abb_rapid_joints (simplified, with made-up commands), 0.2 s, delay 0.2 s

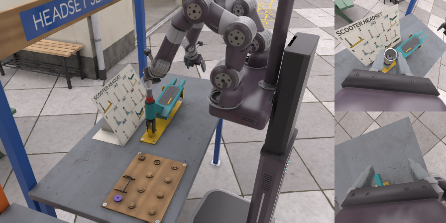R joints 10 35 45 77 -66 35 -41, 451 -375 211, 2 -54 -84, -100 -2 0, 94. L joints 6 -10 63 102 115 35 29, 460 113 358, 61 -46 -64, -61 -80 0, 33. Torso joints 835. Base. Camera -263 1145 1008, 43 -71 -55, -86 -51 -1
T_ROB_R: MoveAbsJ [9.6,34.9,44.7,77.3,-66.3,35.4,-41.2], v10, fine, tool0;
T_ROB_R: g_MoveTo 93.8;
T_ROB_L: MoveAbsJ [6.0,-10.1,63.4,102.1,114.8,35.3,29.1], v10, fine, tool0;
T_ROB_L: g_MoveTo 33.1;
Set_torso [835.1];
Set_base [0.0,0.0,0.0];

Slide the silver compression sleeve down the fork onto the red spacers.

T_ROB_R: MoveAbsJ [9.7,34.8,44.7,77.3,-66.4,35.3,-41.1], v10, fine, tool0;
T_ROB_L: MoveAbsJ [2.7,-8.0,65.6,98.2,119.4,34.5,27.3], v80, fine, tool0;
T_ROB_L: g_MoveTo 21.7;
Set_base [-0.2,0.0,0.0];
